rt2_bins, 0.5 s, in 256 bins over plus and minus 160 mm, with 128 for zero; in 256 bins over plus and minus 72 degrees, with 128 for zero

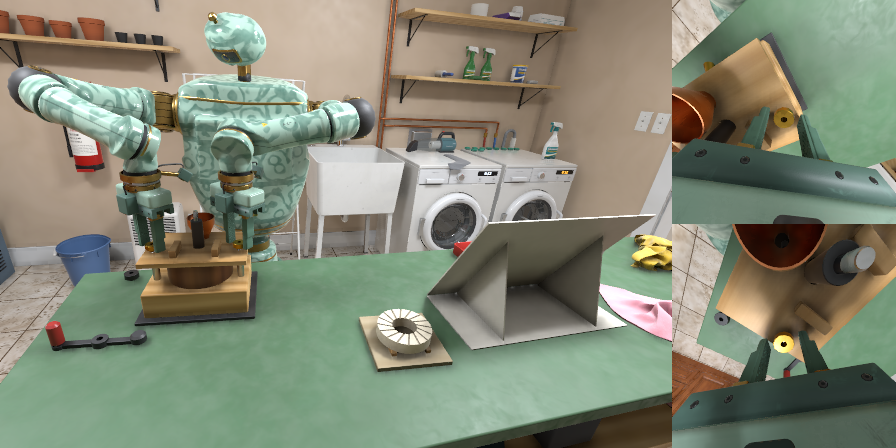R 496 -171 156, 0 0 -100, 64 77 0, 41. L 494 5 157, 0 -1 -100, 65 76 -1, 40. Base. Camera 1196 81 493, -90 18 -39, 17 98 6

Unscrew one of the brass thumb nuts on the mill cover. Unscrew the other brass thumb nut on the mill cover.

0 128 128 128 128 128 23 161 128 128 128 128 128 23 162 128 128 128
